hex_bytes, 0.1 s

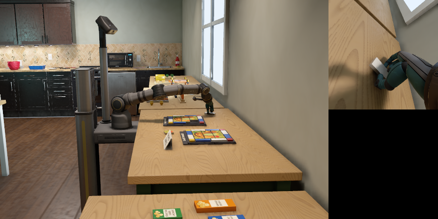R 311 474 2260, 7 100 -4, 51 0 86, 12, tips 14 22 90, 14 57 91, 5 37 60. Base. Camera 476, 0 19 98, 100 1 0

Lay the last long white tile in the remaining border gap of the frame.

7F479779B7FE8017D5FFF800800800800800800800800800800800800
